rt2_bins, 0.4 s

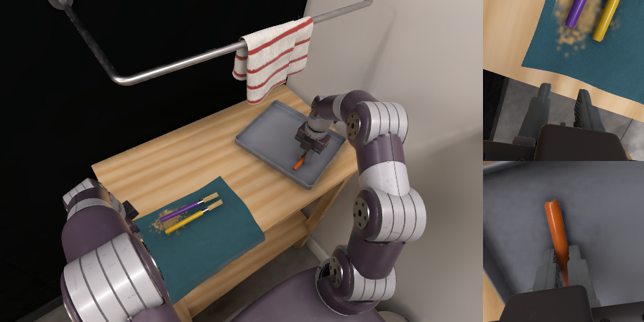R 419 -428 21, 0 0 -100, 97 25 0, 14. L 458 155 65, 4 -17 -98, -99 -16 -1, 30. Base. Camera 92 150 785, 45 -40 -80, -58 -81 8

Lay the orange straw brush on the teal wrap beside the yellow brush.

0 121 147 154 126 115 123 229 128 128 128 128 128 128 175 128 128 128
